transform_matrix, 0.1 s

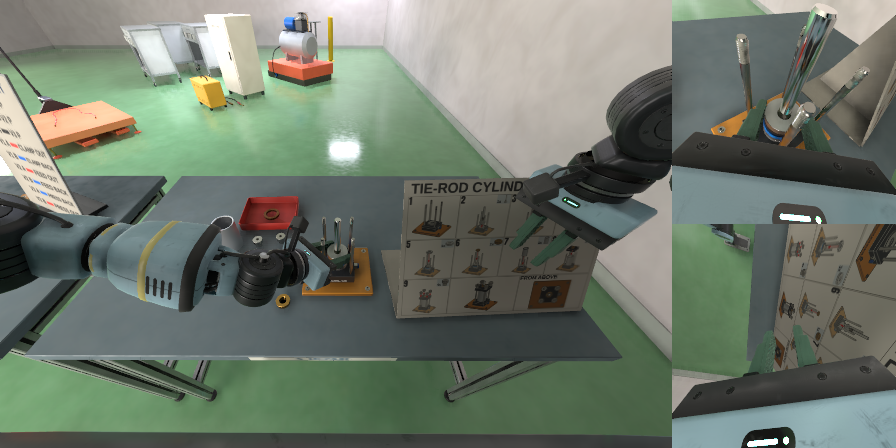R 417 -310 220, 1 1 -100, 90 43 1, 26. L 518 -1 83, 62 -63 -47, -71 -70 0, 47. Base. Head 0 45. Camera 191 0 503, 71 0 -71, 0 -100 0
right matrix: -0.430 0.903 0.005 0.417 0.903 0.430 0.006 -0.310 0.003 0.007 -1.000 0.220; gripper: 0.026
left matrix: 0.331 -0.712 0.620 0.518 -0.336 -0.703 -0.627 -0.001 0.882 -0.001 -0.472 0.083; gripper: 0.047
base: 0.000 0.000 0.000
head: 0.005 0.786

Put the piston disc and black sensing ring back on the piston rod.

right matrix: -0.430 0.903 0.005 0.417 0.903 0.430 0.006 -0.310 0.003 0.008 -1.000 0.220
left matrix: 0.330 -0.712 0.620 0.518 -0.337 -0.703 -0.627 0.000 0.882 -0.002 -0.472 0.078; gripper: 0.041
